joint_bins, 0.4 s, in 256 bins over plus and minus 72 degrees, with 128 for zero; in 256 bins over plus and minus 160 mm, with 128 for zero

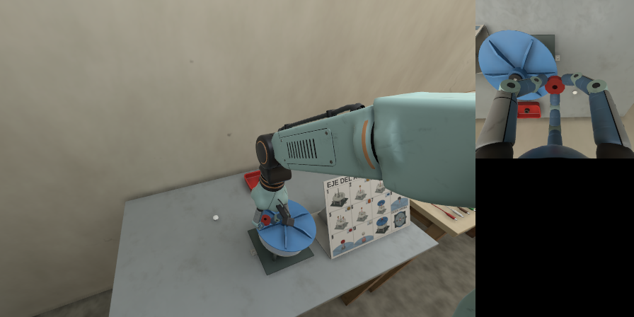R joints -12 2 116 -1 54 -60, 373 80 244, 1 1 -100, 30 95 1, 26, tips 0 -22 146, 19 10 146, -18 11 146. Torso joints 278. Base. Camera 58 200 721, 79 -9 -61, -12 -99 0

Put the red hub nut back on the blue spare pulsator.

145 129 113 130 142 111 21 128 128 128 128 129 129 128 127 128 128 128 128 128
